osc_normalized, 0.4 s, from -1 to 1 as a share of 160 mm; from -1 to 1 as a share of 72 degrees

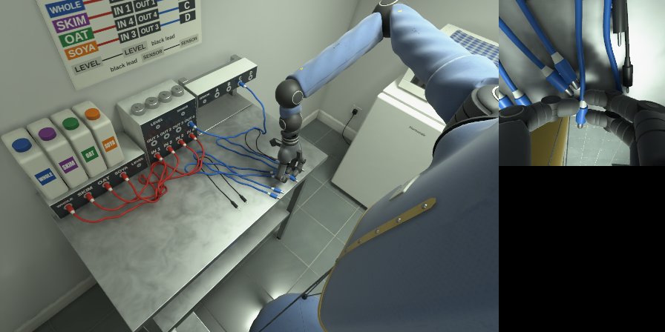R 447 -306 9, -23 3 -97, -10 -99 -1, 5, tips 0 -15 158, 15 11 158, -15 15 159. Base. Camera 244 391 898, 31 -55 -77, -80 -59 10

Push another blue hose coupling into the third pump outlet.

[0.183, 0.093, 0.349, 0.029, 0.043, -0.248, 1.00, 0.000, 0.008, -0.005, 0.000, -0.006, -0.005, 0.000, -0.011, 0.001, 0.000, 0.000, 0.000]
